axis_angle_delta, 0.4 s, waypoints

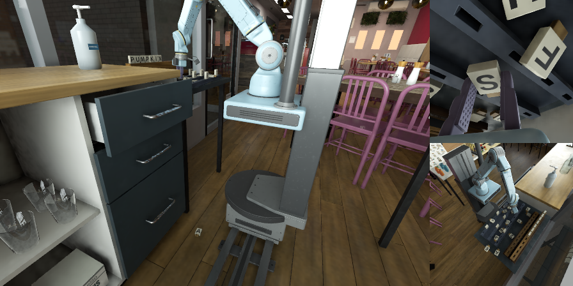R 541 -18 840, 4 6 -100, -85 52 0, 31. Base. Camera -127 988 982, 37 -83 -42, -91 -42 3

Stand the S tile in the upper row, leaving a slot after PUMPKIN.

position: 0.5 -0.5 1.2; rotation: -0.66 -0.44 0.61 3.2; gripper: 2.1
base: 0.0 0.0 0.0
